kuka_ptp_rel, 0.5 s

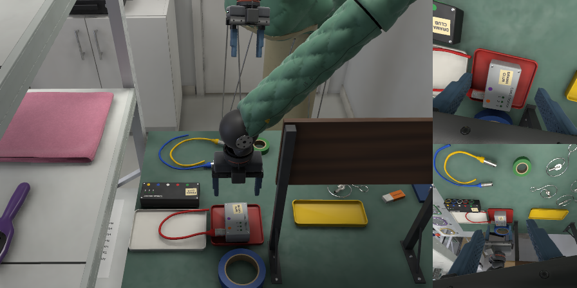R joints 132 -4 -110 126 -105 45 -101, 447 300 303, 37 38 -85, -86 48 -15, 61. L joints -43 129 9 108 112 -45 77, 684 525 105, 0 -1 -100, -77 64 0, 91. Torso joints 737. Camera 1157 1018 924, -46 -55 -69, -76 65 -1

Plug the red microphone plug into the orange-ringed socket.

R: PTP_REL {A1 -0.12, A2 -0.10, A3 -0.10, A4 -0.12, A5 -0.07, A6 -0.04, A7 -0.03}
L: PTP_REL {A1 3.23, A2 -0.45, A3 -0.28, A4 0.50, A5 1.18, A6 -2.64, A7 -0.87}
SET_torso({t1 0.9})
